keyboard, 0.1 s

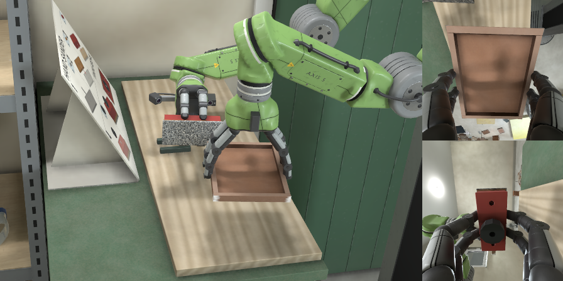R 7 712 1228, 6 0 -100, 0 100 0, 39, tips 18 -27 146, 18 27 146, -18 28 146, -18 -27 146. L 107 704 1078, 0 100 0, 100 0 7, 126, tips 19 74 146, 18 -71 147, -18 -71 147, -18 73 146. Base. Camera 870, 3 52 86, 100 -6 0

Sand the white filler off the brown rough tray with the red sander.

R> s17 x15 L> x12
